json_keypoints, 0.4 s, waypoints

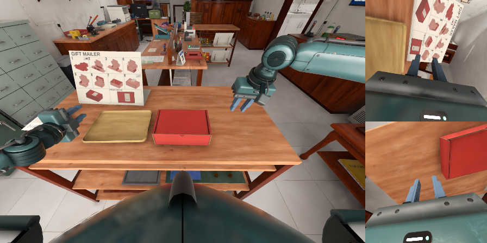R 475 -214 182, 21 9 -97, 1 100 9, 31. L 481 412 157, 98 3 -21, 21 0 98, 30. Base. Head 0 46. Camera 111 -1 479, 70 0 -71, 0 -100 0
{"right": {"points": [449.7, -223.9, 299.0, 474.6, -238.7, 179.8, 475.3, -188.4, 184.5]}, "left": {"points": [363.9, 407.7, 182.3, 486.4, 411.7, 181.5, 476.0, 411.5, 132.9]}, "base": [0.0, 0.0, 0.000], "head": [0.000, 0.796]}

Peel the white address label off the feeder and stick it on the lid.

{"right": {"points": [449.5, -222.9, 299.4, 474.4, -237.8, 180.2, 475.1, -187.5, 184.8]}, "left": {"points": [363.5, 408.5, 182.1, 486.0, 412.5, 181.3, 475.6, 412.2, 132.7]}, "base": [-12.7, 33.8, -0.003], "head": [0.000, 0.794]}
